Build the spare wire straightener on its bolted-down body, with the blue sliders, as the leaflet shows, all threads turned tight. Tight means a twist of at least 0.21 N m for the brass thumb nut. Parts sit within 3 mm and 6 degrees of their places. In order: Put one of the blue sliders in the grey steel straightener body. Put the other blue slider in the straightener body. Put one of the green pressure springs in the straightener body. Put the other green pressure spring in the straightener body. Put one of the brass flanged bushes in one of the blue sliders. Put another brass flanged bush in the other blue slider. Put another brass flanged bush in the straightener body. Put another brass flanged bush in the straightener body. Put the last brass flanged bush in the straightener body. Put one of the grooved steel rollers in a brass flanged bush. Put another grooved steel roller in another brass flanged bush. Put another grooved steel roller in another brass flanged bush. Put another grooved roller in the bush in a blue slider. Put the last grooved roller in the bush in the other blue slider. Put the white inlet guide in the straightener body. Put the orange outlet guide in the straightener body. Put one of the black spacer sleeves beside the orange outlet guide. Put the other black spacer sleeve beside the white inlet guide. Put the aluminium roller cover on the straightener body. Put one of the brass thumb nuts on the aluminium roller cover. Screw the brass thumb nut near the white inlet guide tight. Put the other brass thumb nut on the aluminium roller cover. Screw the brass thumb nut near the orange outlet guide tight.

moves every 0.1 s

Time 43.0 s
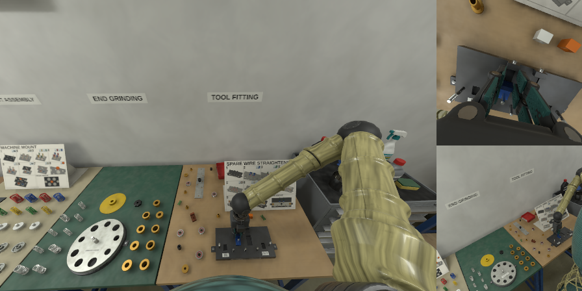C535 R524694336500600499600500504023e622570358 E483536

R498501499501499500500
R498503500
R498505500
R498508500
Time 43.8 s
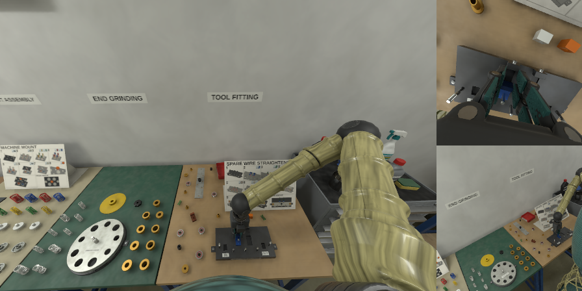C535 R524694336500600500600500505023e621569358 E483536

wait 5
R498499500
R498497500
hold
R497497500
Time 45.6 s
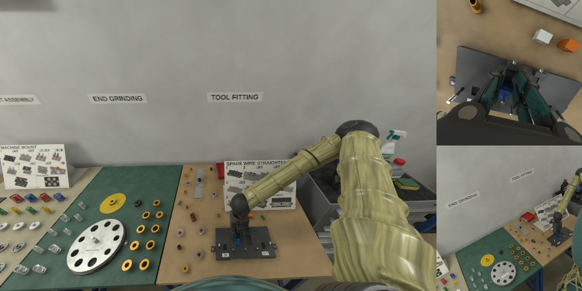C535 R524694336501600500600499504024e621569359 E483536

hold
R497499501
hold
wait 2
R497497500
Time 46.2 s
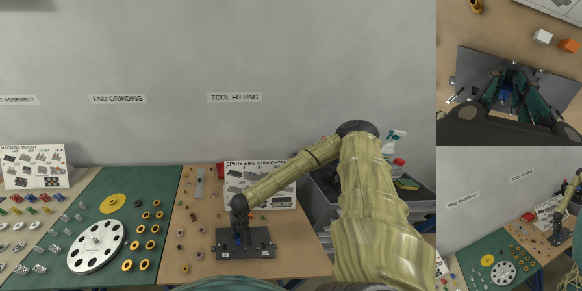C535 R524694336501600500600499504024e621569359 E483536

hold
R497497500500498501500
R497498499
R496500499
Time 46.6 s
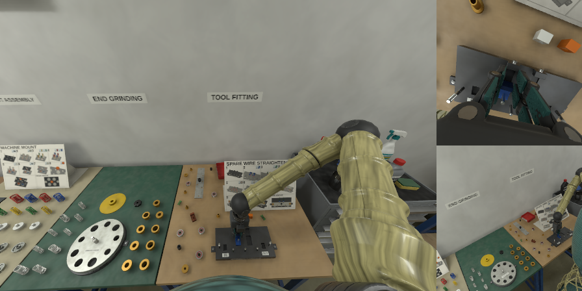C535 R524694336500600499600500505024e621569359 E483536

R496503499
R496505499
R499499500500500500500
R498499500499499501500
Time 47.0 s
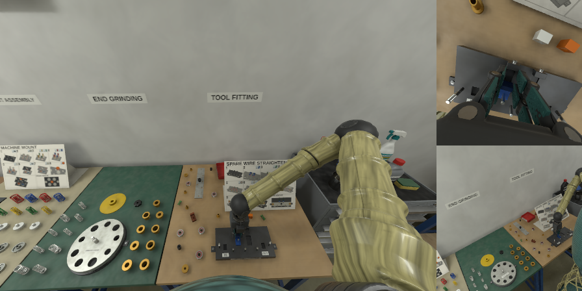C535 R524694336501600500600499505024e620569359 E483536

hold
hold
hold
hold
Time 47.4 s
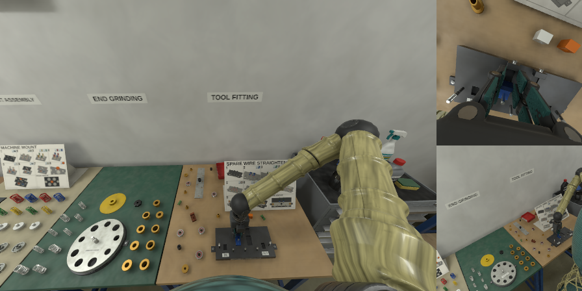C535 R524694336501600500600499505024e620569359 E483536

R496499499
hold
hold
R498498500
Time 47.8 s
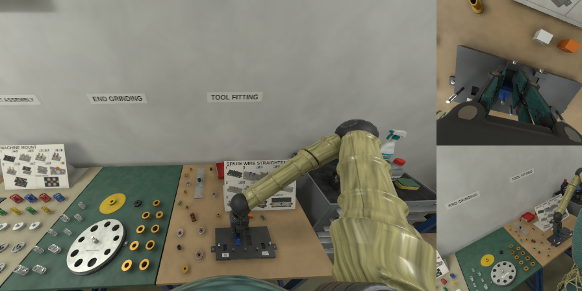C535 R523694335501600500600499505024e620569359 E483536

R499496500
R499494499504499501500
R499492498507499501500
R498492498505500501500
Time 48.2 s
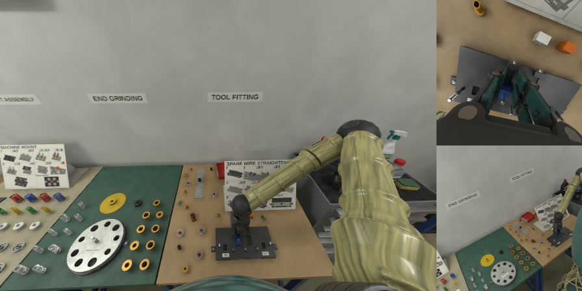C535 R524692335499600505600500506023e622569358 E483536

R499499498
R500501499
hold
hold
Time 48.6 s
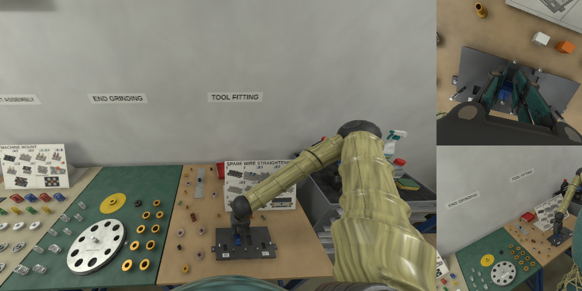C535 R524692335499600506600501505023e622569358 E483536

hold
hold
hold
R500500499501500499500
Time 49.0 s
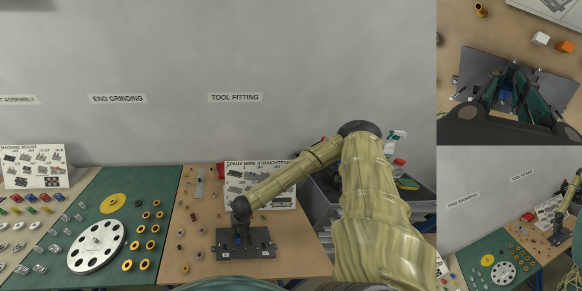C535 R524692335499600506600501505023e622569358 E483536

R500500499502500498500
R500500499
R500501499
R500502499
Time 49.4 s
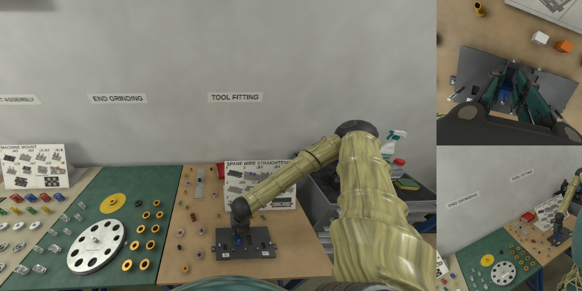C535 R524692335501600508600499505023e621570359 E483536

R500503500
R500504500499500500500
R500505501496500499500
R500505501495500499500
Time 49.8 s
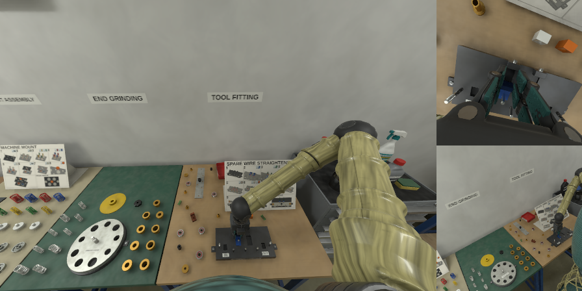C535 R524694335501600505600499505023e620570360 E483536

R499505501496499500500
R500507501497499500500
R500500500499500500500
hold
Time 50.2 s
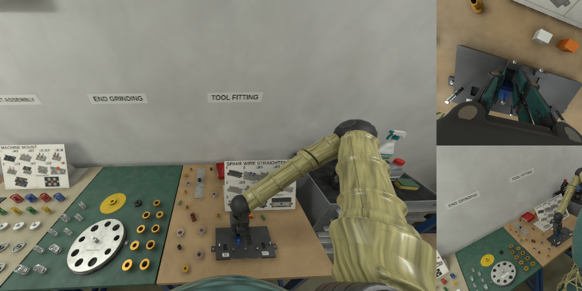C535 R524694335501600502600499505024e620569360 E483536

hold
hold
hold
hold
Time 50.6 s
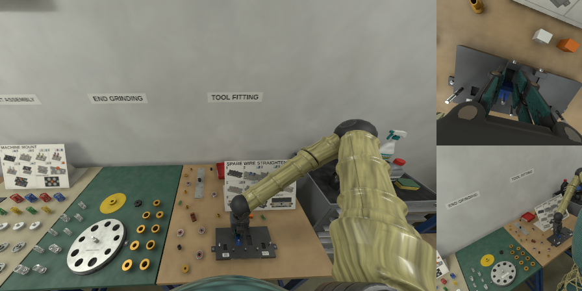C535 R524694335501600502600499505024e620569360 E483536

R499500500499499500509
hold
R499500500499500500500
R499501500498500500500
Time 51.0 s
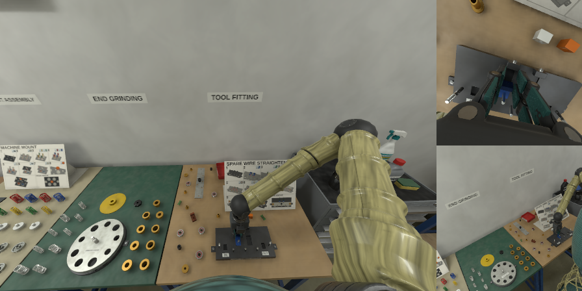C535 R524694335501600501600499505024e620569360 E483536

R499502500498499500500
R499504500
R499505500
R499506500
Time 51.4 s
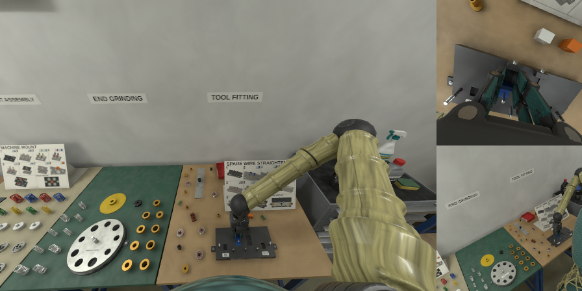C535 R524695335502600500600498505024e619569360 E483536

R499506500
hold
R499499500
hold
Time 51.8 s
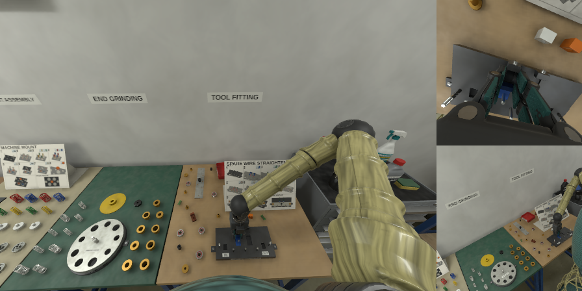C535 R524696335502600499600498505024e619570360 E483536

R499499500
hold
hold
hold
R499499500500499500510
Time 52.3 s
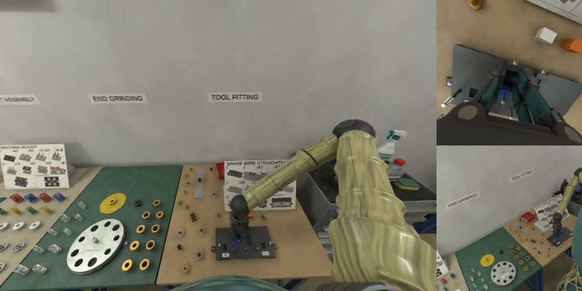C535 R524696335501600499600499505024e619569360 E483536

R499499500500499500504
R499498500
R500494499
R500487500
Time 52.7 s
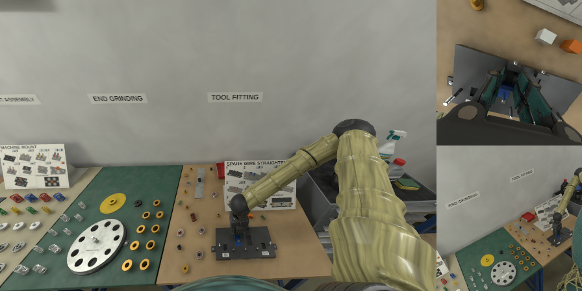C535 R524695335501600499600499506028e619568360 E483536

R501478502500501500500
R503470507500503500500
R508467517500507500500
R513466528500511500540e530483475
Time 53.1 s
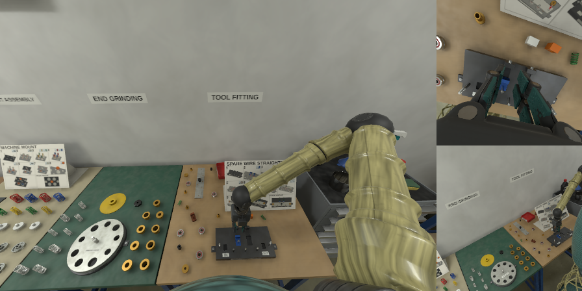C535 R526683339501600499600499501028e626560354 E483536

R517464536500514500540e536486470
R519462540500515500540e532487470
R518461541500516500540e528489472
R518460541500516499540e524491475
